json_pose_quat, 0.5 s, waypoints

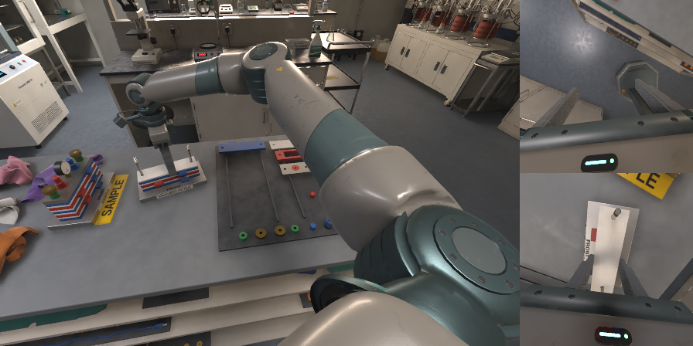R 745 -238 76, 0 0 -100, 95 -31 0, 55. L 385 379 380, -1 -1 -100, 0 -100 1, 128. Base. Head -43 42. Camera 116 -56 578, 54 -51 -68, -69 -73 0
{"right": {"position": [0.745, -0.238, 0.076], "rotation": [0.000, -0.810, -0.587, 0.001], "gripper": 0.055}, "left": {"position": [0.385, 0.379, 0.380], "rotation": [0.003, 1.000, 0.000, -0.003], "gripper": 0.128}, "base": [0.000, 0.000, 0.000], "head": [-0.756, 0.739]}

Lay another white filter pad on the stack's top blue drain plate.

{"right": {"position": [0.745, -0.239, 0.075], "gripper": 0.070}, "head": [-0.754, 0.739]}
